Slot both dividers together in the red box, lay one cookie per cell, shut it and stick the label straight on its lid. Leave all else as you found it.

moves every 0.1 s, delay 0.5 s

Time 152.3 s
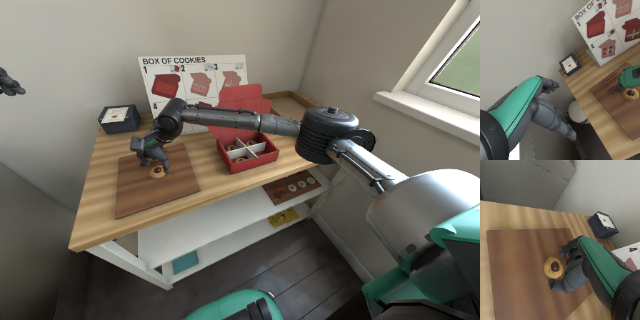C544 R438599340498600495406500535036t515512624i515581625m506543574r490540566l479539559e545548318 L393538320499600500534500406096t515512623i521394624m504394625r487393622l472396602e377529226

Rt500501500i500499500
Rt500503500i500496500m500500499r500500499l500500499
Rm500500497r500500498l500500498
Rt500504499i500495499r500500497
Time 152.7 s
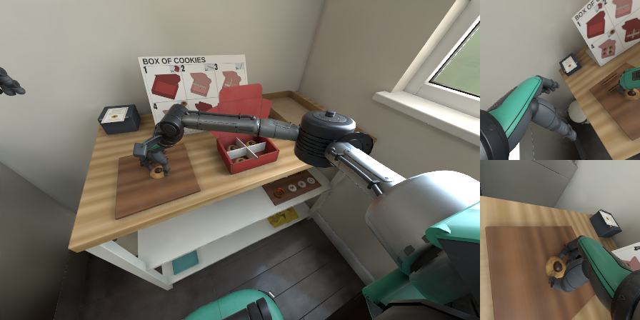C544 R438600340498600495406500535028t515516624i515575626m506543574r490540566l479539559e544548318 L393538320499600500534501406096t515512623i521394624m504394625r487393622l472396602e377529226

Rt500505499i501495499m500500497l500500498
Rr500501498
Rt500505500
R499500498m500500499l501501499
R495500487
R490500474
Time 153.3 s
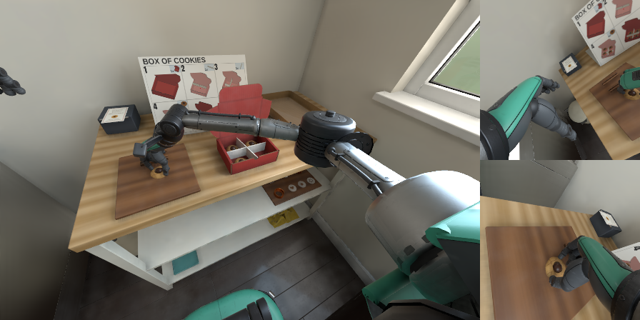C544 R438600340498600495406500535027t515517624i515573625m506543571r490540563l478539557e545548318 L393538320499600500534500406096t515512623i521394624m504394625r487393622l472396602e377529226

R487500466
R486500463
R486499462e488497499
R485499462
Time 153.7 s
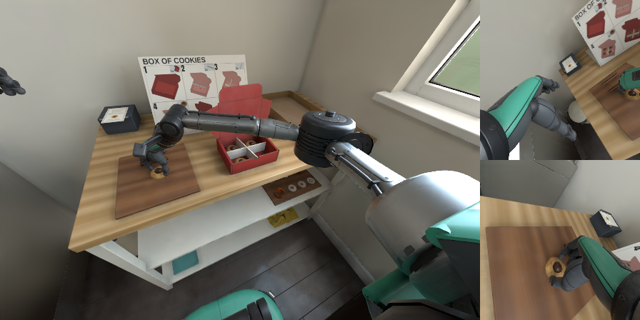C544 R437600338498600495406500535026t515517624i515573626m507543569r490541562l479540556e544548318 L393538320499600500534500406096t515512623i521394624m504394625r487393622l472396602e377529226

R485500462
R486500463
R489499469
R491499476
